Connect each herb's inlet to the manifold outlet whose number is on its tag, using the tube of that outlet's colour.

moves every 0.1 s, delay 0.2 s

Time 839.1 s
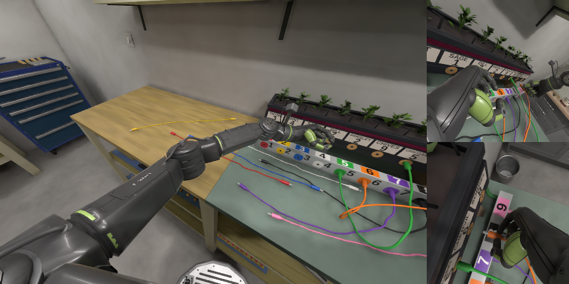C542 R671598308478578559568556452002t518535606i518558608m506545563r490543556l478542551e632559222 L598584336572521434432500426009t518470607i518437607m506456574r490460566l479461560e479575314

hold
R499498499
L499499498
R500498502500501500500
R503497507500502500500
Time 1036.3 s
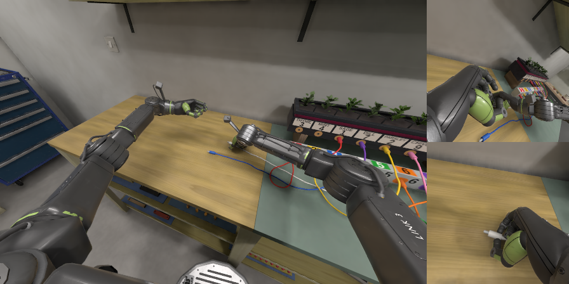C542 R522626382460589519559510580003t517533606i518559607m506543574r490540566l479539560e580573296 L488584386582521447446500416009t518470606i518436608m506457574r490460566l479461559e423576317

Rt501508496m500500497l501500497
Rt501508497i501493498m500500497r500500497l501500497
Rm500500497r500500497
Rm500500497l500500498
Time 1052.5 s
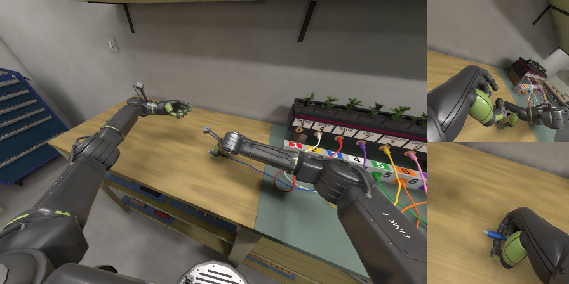C542 R499627367456590507535510593001t518535605i519559606m507543571r490540564l479539557e576576297 L470584386582521447446500416009t518470606i518436608m506457574r490460566l479461559e418574316

R501498498t501509497i501492497m500500497l501501498
R501489498t501509496i501491496m500500497r500500497l501501498
R501477499m500500497l500500498
R500464500500504502500t501506498i501494497m500500497r500501497l500500498
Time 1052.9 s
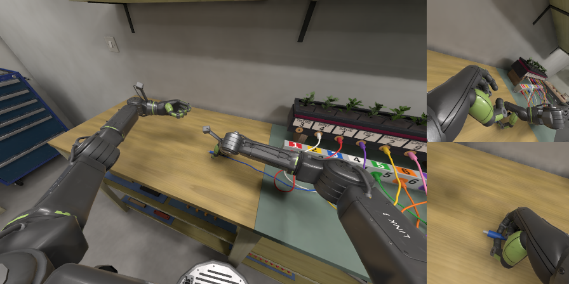C542 R499626367456590506535511593001t518535606i518558607m507543568r490540561l479540555e576575297 L470584385582521447446500416009t518470606i518436608m506457574r490460566l479461559e418574316

R500458499499508503500t501504499i501495498m500500497l500500498e498481505
R501457498498512504500m500501498r500501498l500501498e496477506
R502457498497516505500r500501498
R504459498497517505500t500505498m500501499
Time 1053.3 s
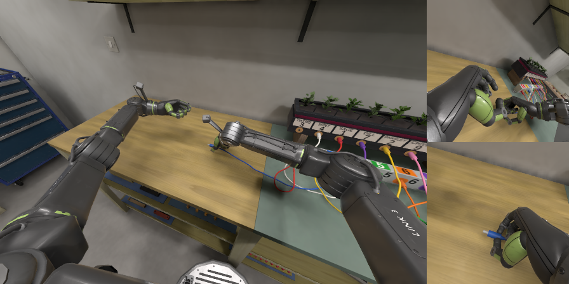C542 R498611367454588509542513590001t518535606i518558607m507543564r490541558l479541552e576567299 L470584385582521447446500416009t518470606i518436608m506457574r490460566l479461559e418574316

R509460499497517505500t500506497i501494497m500501499r500501499
R517464500496518505500t501505498i501495498r499501499
R525470500497518505500t501505497i501494497 L503498498
R533481499497517505500t501504498i501495498r500501499 L511498497
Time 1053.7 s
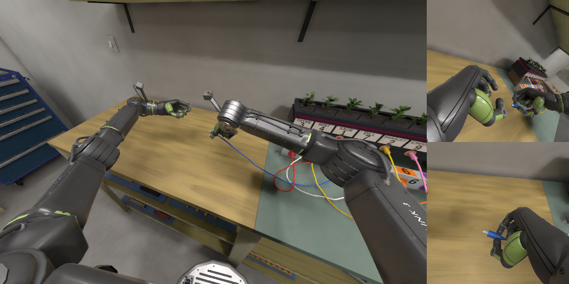C542 R501593367450585518562521575002t517535606i518558608m507545563r490542556l478541551e575560300 L470584385582521447446500416009t518470606i518436608m506457574r490460566l479461559e418574316

R539490499497517505500i501495497e519496494 L521498495
R541497498497517505500 L532499494e501506498
R540499496497517505500 L541498493e504505500
R540499495496517505500 L546499492
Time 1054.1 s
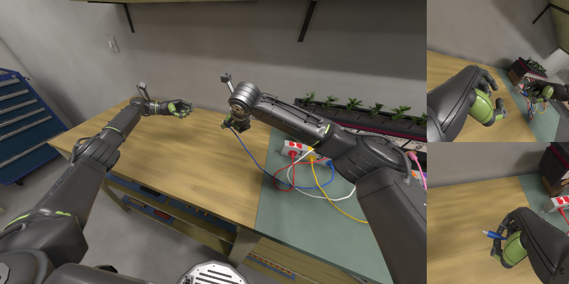C542 R516586368450582527578530555002t517535606i519558607m507545563r490543556l478541551e583558297 L476584385582521447446500416009t518470606i518436608m506457574r490460566l479461559e418576315

R540500494496517505500 L548499492
R540500494497517505500 L548498492
R540499493497517505500 L547498493
R540499492497517504500 L547499493
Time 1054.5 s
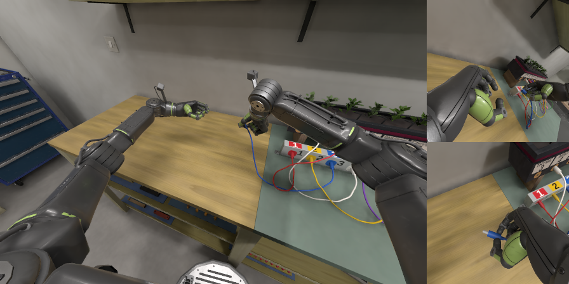C542 R533587366452580536587539531002t518534606i519558607m507545563r490543556l478541551e592560293 L496584382582521447446500416009t518470606i518436608m506457574r490460566l479461559e422579316

R539500492497517504500e517500489 L547499492e522501506
R539500491497517505500 L544499492e522500505
R539499491497517505500 L540498493e523499505
R539500492496517505500 L532498495e521499504
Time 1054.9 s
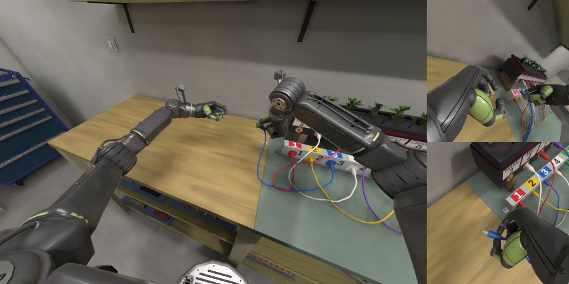C542 R551587364456578544589546506002t518534606i519558607m507545563r490543556l478541551e600560288 L516584380582521447445500416009t518470606i518436608m506457574r490460566l479461559e431580318

R538502493496517505500 L523499496e516499503
R538503493497518505500 L512499497
R538505494497517504500
R535512497497514503500
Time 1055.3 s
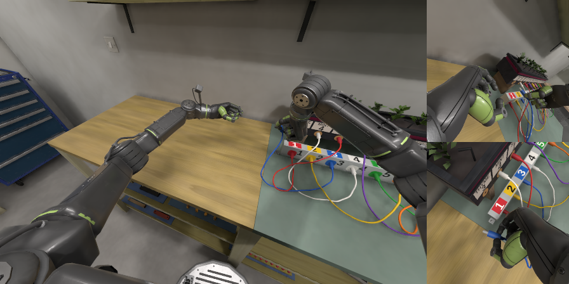C542 R568588361462578551583553481002t518534606i519558607m507545563r490543556l478541551e607562282 L529584378582521447446500416009t518470606i518436608m506457574r490460566l479461559e436580319

R530518501499509502500
R522520504500505501500
R514518504
R506511502500500500500
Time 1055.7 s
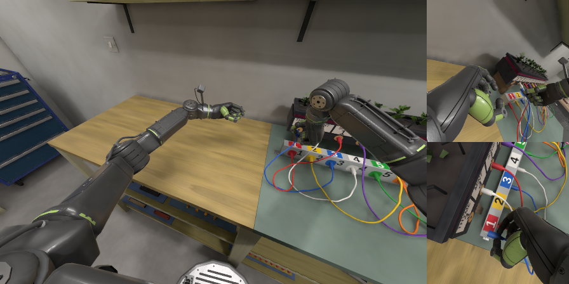C542 R583594362469578555575556465002t518534606i519558607m507545563r490543556l478541551e610565278 L529584378582521447446500416009t518470606i518436608m506457574r490460566l479461559e436580319

hold
R499499499
hold
hold
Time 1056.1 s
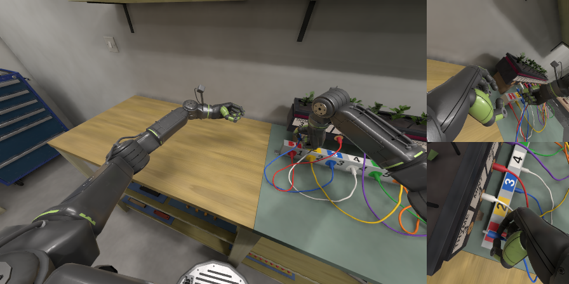C542 R586598363469577555575556464002t518534606i519558607m507545563r490543556l478541551e610566278 L529584378582521447446500416009t518470606i518436608m506457574r490460566l479461559e436580319

hold
R498499499
R497499499
hold
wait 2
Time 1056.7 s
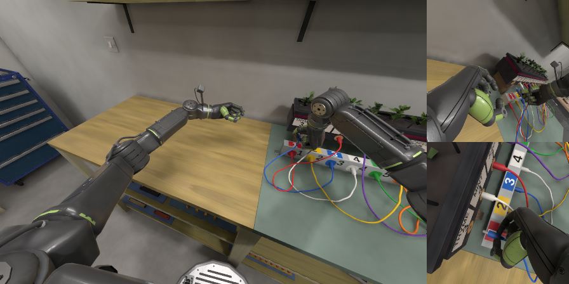C542 R585599363469577555575556464002t518534606i519558607m507545563r490543556l478541551e610567278 L529584378582521447446500416009t518470606i518436608m506457574r490460566l479461559e436580319

R502498506499500501500
R505497512498501501500
R505497513498501501500
R504497510
R503497506499500500500
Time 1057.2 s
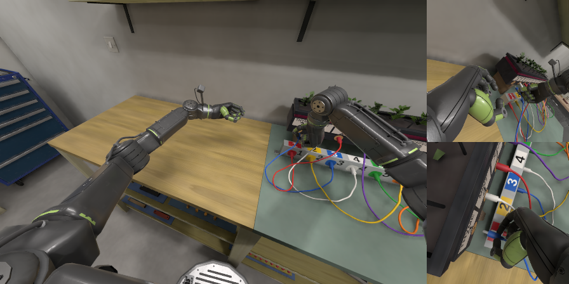C542 R587598366468578553574556462002t518534606i519558607m507545563r490543556l478541551e607565281 L529584378582521447446500416009t518470606i518436608m506457574r490460566l479461559e436580319

R502498504
R501499503
R501499503
R501498502
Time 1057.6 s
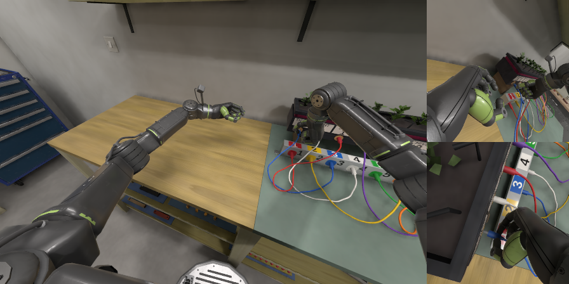C542 R588598369468579552574556461002t518534606i519558607m507545563r490543556l478541551e605564283 L529584378582521447446500416009t518470606i518436608m506457574r490460566l479461559e436580319

Rt501506498i501494497
Rt501507497i501493496
R500499501t502508497i502492496
Rt502512495i502489494m500500501r499500500
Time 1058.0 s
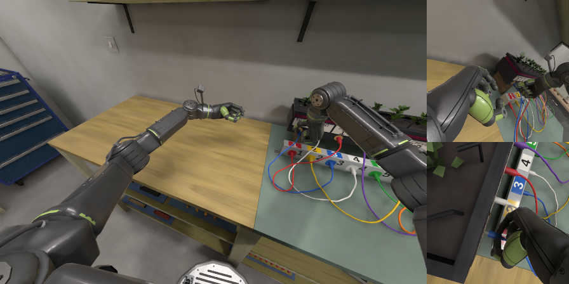C542 R588598370468579552574556461002t517535606i518558607m507545563r490543556l478541551e605564284 L529584378582521447446500416009t518470606i518436608m506457574r490460566l479461559e437580319

Rt504519490i504482488r500500501
R500499501501500500500t504525484i505477482
R501499503
R502498505502500499500t505525484
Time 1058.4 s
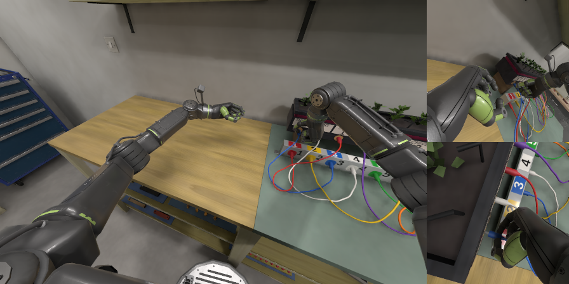C542 R588598370468579552574556462001t517536606i518558607m507545563r490543556l478541551e605564284 L529584378582521447446500416009t518470606i518436608m506457574r490460566l479461559e437580319

R502498507503500499500t505524484i506476481m500500499r499500499
R502498508503500499500
R503497508503501499500
R503497510504500499500t505524483i506476482
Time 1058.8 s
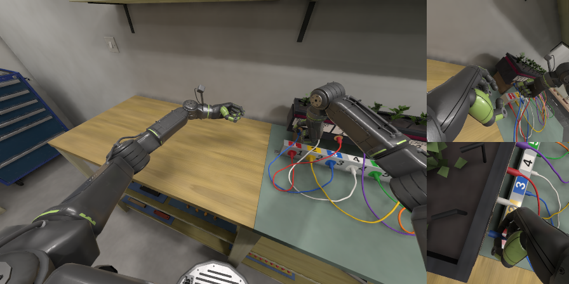C542 R588598372468578554574556463000t516537606i518559608m507545563r490543556l478541551e605565285 L529584378582521447446500416009t518470606i518436608m506457574r490460566l479461559e437580320

R503497512504500499500e497496503
R503497512503500499500e497494503
R503496511503500499500
hold
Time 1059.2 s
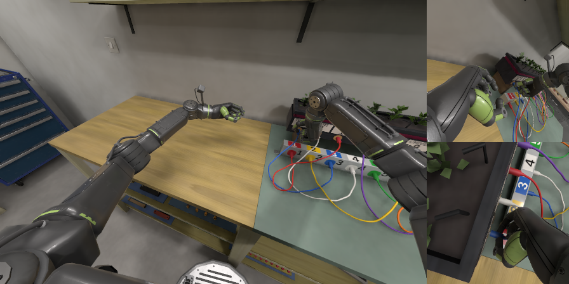C542 R589598375470577557575556464000t513538604i518560608m507545563r490543556l478541551e604564286 L529584379582521447446500416009t518470606i518436608m506457574r490460566l479461559e437580321

hold
hold
R500497502501499500500t506517489i504479487
R498498497t502506497i501492497
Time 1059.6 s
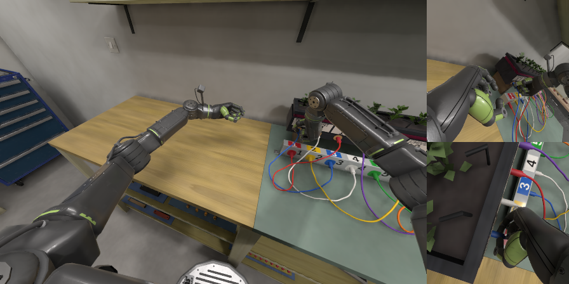C542 R589598375470576558575556465000t513538604i518560608m507545563r490543556l478541551e604564285 L529583379582521447446500416009t518470606i518436608m506457574r490460566l479461559e437580320

Rt500499500i500501500
Rt499497501i499503500
R497498499t499495501i499504500
hold
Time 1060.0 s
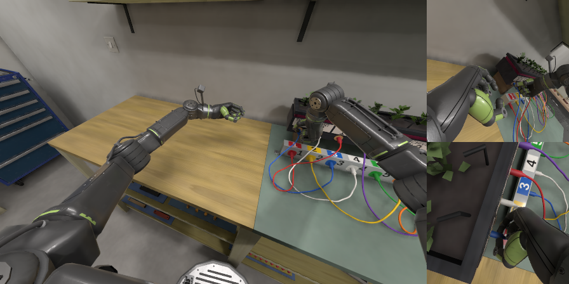C542 R589598373470576558575556465001t513537605i518561608m507545563r490543556l478541551e605564283 L529584378582521447446500416009t518470606i518436608m506457574r490460566l479461559e436580319

Rt500498499i500502500
R500497497
R502490491
R505483484
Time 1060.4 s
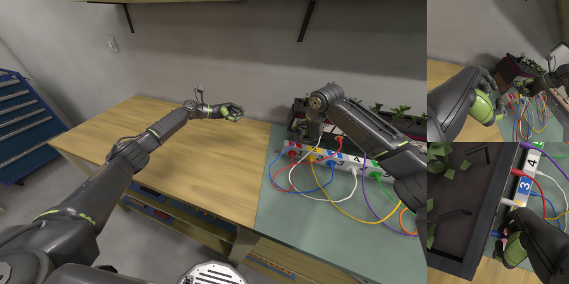C542 R589598373470576558575556466007t513533605i517565608m507545563r490543556l478541551e606564283 L529584378582521447446500416009t518470606i518436608m506457574r490460566l479461559e436580319

R503481476t502498501i500499500m500499505r500500503l500500503
R500483472t503498502m500499506r500499504l500499503
R498490481t504497502m500500506r500498507l501498506
R499496493m500500506r500499504
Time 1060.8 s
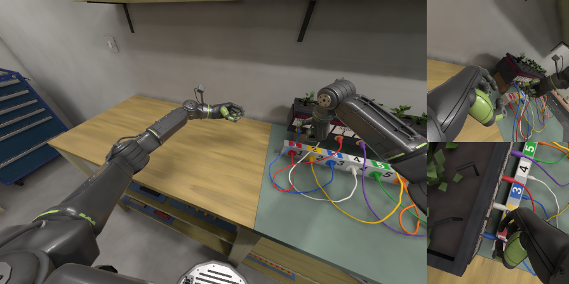C542 R590591365470575558575556466007t514532605i518565608m507544565r490542558l478541553e612563277 L529584378582521447446500416009t518470606i518436608m506457574r490460566l479461559e436580319

R499499499m500500505r500501503l500500503
R499499500m500499504r500500502l500500502
R499498498r500500502
R499494490
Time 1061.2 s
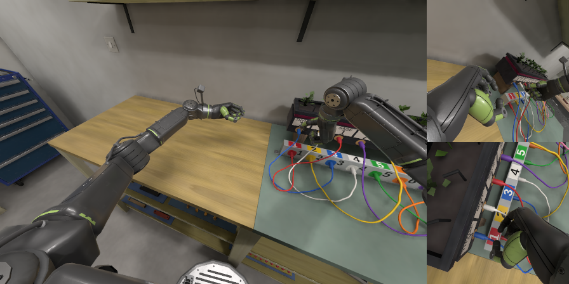C542 R590590362470576558575556466009t517530606i518564608m507544572r490542563l478540558e612563276 L529584378582521447446500416009t518470606i518436608m506457574r490460566l479461559e436580319

R500490481r500500501l501500501
R501486471r500499501
R500482465
R500479460r500499501e516493478
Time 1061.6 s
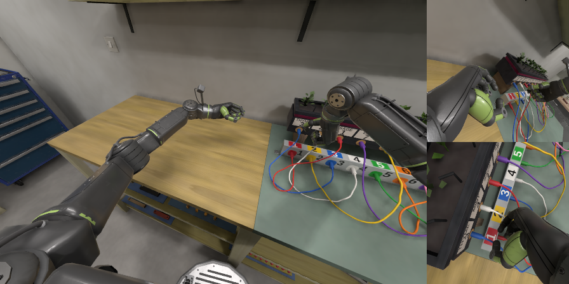C542 R590587357470576558575556466009t517530607i518564608m507543574r490541565l479539559e616562272 L529584378582521447446500416009t518470606i518436608m506457574r490460566l479461559e436580319

R501479459e515489478
R501478459e517482473
R500480460499500501500e516478472
R500482464e512480475 Le503497501
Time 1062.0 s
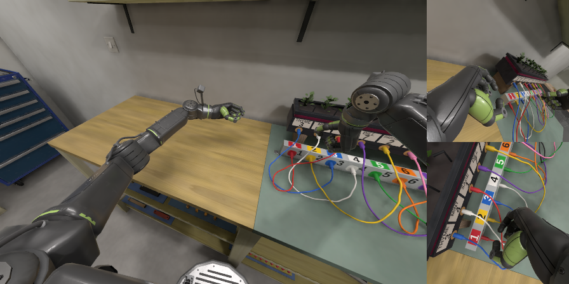C542 R591579340470575559575556466009t517530607i518564608m507543574r490540566l479539559e624558261 L529584378582521447446500416009t518470606i518436608m506457574r490460566l479461559e436580319

R500486472e508485480
R500491484e505490487
hold
hold
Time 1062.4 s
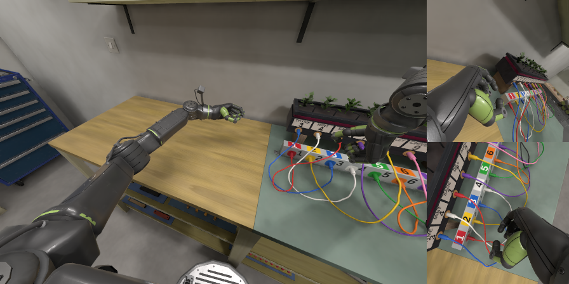C542 R592573327470575559575556466009t517530607i518564608m507543574r490540566l479539559e628551252 L529584378582521447446500416009t518470606i518436608m506457574r490460566l479461559e436580319

hold
hold
hold
hold
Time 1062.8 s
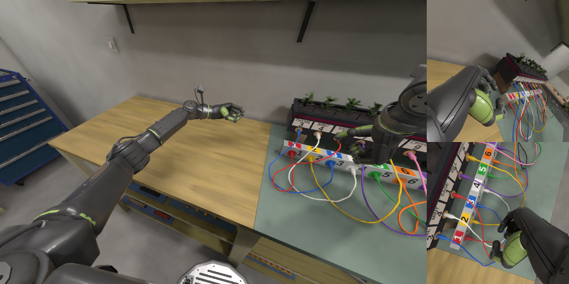C542 R592572326470576558575556466009t517530607i518564608m507543574r490540566l479539559e628551251 L529584378582521447446500416009t518470606i518436608m506457574r490460566l479461559e436580319

hold
hold
hold
hold
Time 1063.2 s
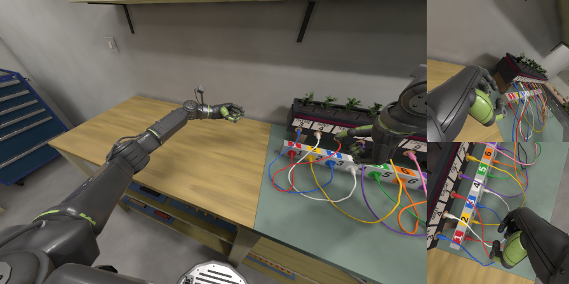C542 R592572326470576558575556466009t517530607i518564608m507543574r490540566l479539559e628551252 L529584378582521447446500416009t518470606i518436608m506457574r490460566l479461559e436580319

hold
hold
hold
hold
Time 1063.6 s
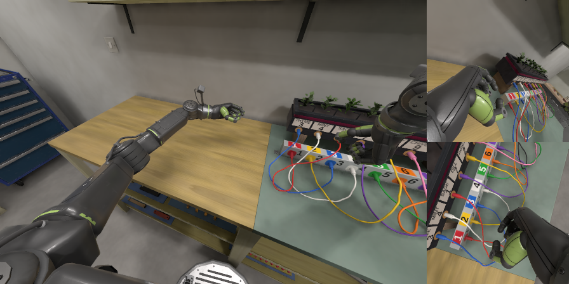C542 R592572326470576558575556466009t517530607i518564608m507543574r490540566l479539559e628551252 L529584378582521447446500416009t518470606i518436608m506457574r490460566l479461559e436580319

done
